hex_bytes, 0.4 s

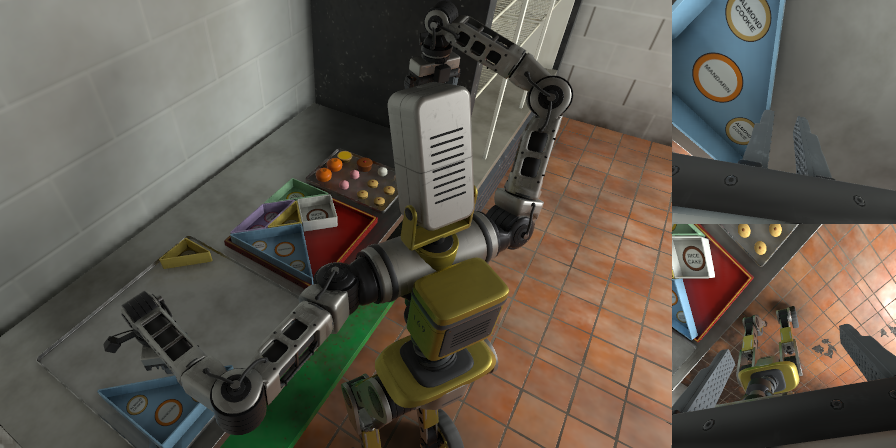R 225 599 1032, 0 100 0, 91 0 41, 110. L -393 959 521, 1 100 0, -14 0 99, 22. Base. Camera 1031, -1 70 71, 100 1 0

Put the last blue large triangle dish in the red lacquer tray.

80080080080080080000089C73C8527FE7F176CCD3800800800
